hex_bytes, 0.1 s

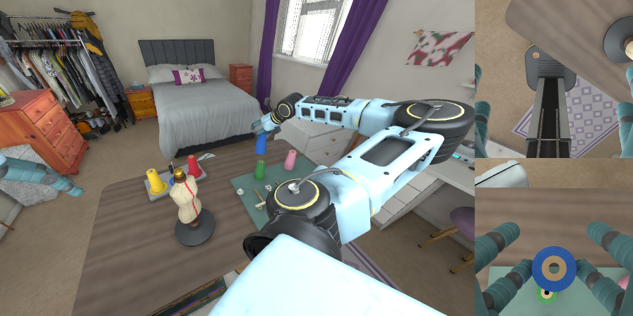R 113 358 637, -29 75 60, 90 -1 44, 52, tips 19 -35 131, 19 34 131, -19 25 131, -19 -24 131. L -326 219 127, 0 100 0, 50 0 87, 112, tips 19 66 131, 19 -66 131, -19 -66 131, -19 66 131. Base. Head -60 39. Camera 623, 1 64 77, 100 -1 0

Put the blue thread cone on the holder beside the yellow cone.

8626E484788780374E86B800800800800800800800800800800800800800800800800800800000800800800800800800800800800800800800800800800800800
